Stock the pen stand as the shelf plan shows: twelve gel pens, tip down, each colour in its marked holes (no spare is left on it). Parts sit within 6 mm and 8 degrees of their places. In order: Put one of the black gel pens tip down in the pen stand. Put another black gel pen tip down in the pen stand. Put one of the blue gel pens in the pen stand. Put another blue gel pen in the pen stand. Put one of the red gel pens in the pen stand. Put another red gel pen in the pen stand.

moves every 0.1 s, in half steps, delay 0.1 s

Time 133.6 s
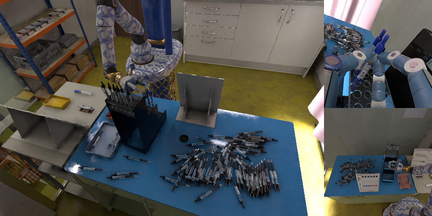C546 R473643417577506437437502423007t500482647i507506647m494505647e431569499

hold
hold
Rt500504498i498497497m502497497
Rt500500499i505502499m494502499
Rt500497500i511505500m488505500
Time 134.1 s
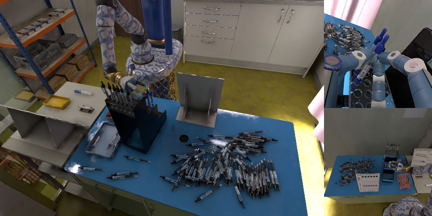C546 R473643417577507437437502423008t500482647i507506646m494505647e431569499

Rt500496500i511505500m487506500
Ri510504501m489505501
Rt500499500i504502500m495503500
Rm498501500
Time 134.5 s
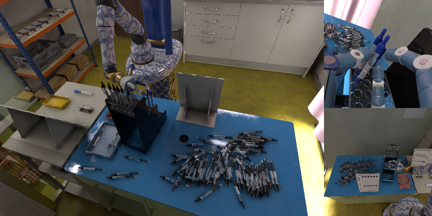C546 R473643417577507437436502423027t500478647i518511646m482511646e431569499

R499498501
R493492507
R483482514
R471470525
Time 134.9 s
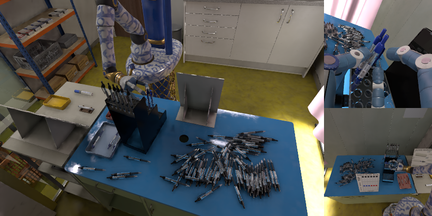C546 R472642418577507437436502423028t500478647i519511646m481511646e431567501

R461460534503502500500
R446444548508510500500
R436430561516518502500t500499500i501500500
R433426563524528499500
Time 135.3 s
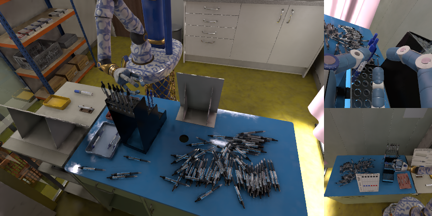C546 R462632426574510433432506427028t500479647i519511646m481511646e435558517

R435434556531534498500
R438446545538540494500
R444454537541544491500
R447464528541546488500
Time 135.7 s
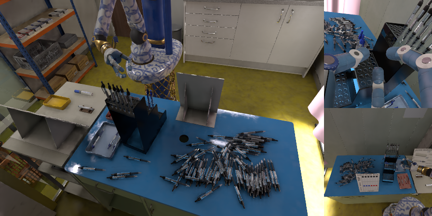C546 R448620437555527421416523450029t500478647i520511646m481511646e450550542

R449472521543546487500
R446478513546548484500
R442484508547550483500
R439492500549548481500
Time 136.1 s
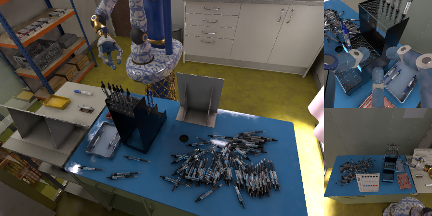C546 R436615441531549419410542491029t500478647i520511646m481511646e459551554

R438502490550546480500
R437518477550542480500
R437532469550536480500
R443546458551528484500
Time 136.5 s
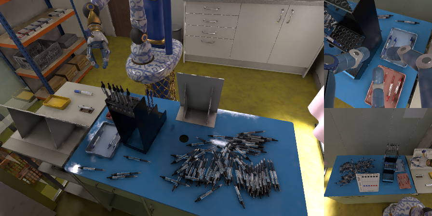C546 R422618439516574434420549536029t500478647i520511646m481511646e453550544

R452558449548518490500
R462570442545508495500
R470578437544496503500
R480588433539486509500
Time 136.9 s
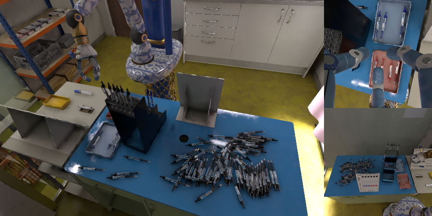C546 R412631429515591462428536559029t500478647i520511646m481511646e435556521

R489594430532480514500
R499600429528474515500
R506602428522472518500
R515604428518472516500
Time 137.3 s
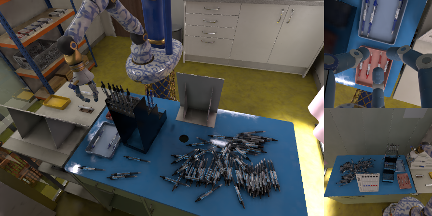C546 R410652415511599488416515553029t500478647i520511646m481511646e427573495

R520606431514474514500
R524606433508478512500
R528606437505482511500
R530602444503488509500
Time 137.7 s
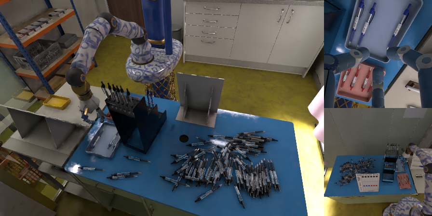C546 R413674401502600499408503539029t500478647i520511646m481511646e429594477

R528594451500494503500
R521574467
R515554481
R509528492
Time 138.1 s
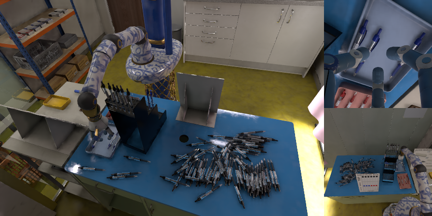C546 R418692392500600501406500535029t500478647i520511646m481511646e432609469

hold
hold
hold
R498512510500498500500
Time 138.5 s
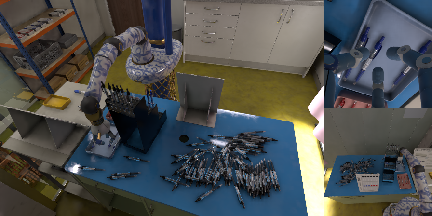C546 R418695391500600500406500535029t500478647i520511646m481511646e432610469

R498524521
R498532524500498500500
R498536521500498500500
R497536511
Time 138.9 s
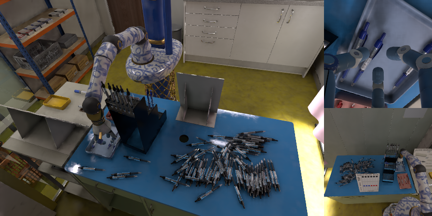C546 R418700395500600500406500534029t500478647i520511646m481511646e431607470

R498532504
R500524500
R500518500
hold
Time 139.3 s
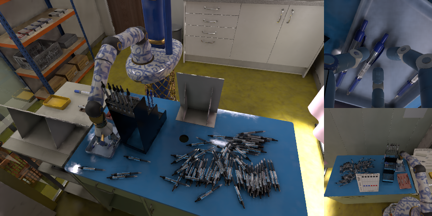C546 R418706396500600500406500533029t500478646i520511646m481511646e431609469

hold
Rt500504500i496498500m503498500
hold
Rt500504500
Rt500504500i496498500m503498500
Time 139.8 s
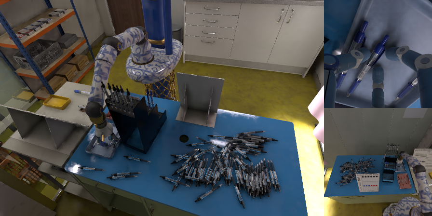C546 R418706396500600500406500533023t500481646i517509646m483510646e431609469

Rt500504500i496498500
Rt500504500m503498500
Rt500499500i496498500
Ri496497500m503498500
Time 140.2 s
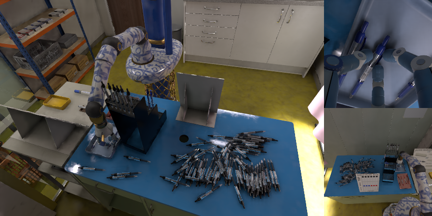C546 R418706396500600500406501533017t500484646i514508646m486509646e431609469

Ri496497500m503498500
Ri496497500m503498500
Ri496498500m503498500
R501506501i495497500m504498500
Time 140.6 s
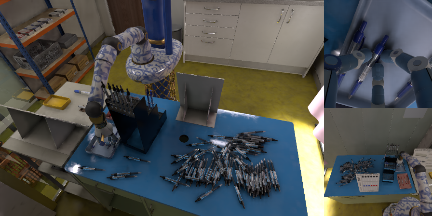C546 R417706396500600499406500533014t500481646i511506647m488507646e431609469

Ri495497500
Ri495497500m504498500
Ri495497500m504497500
Rt500501500m504497500
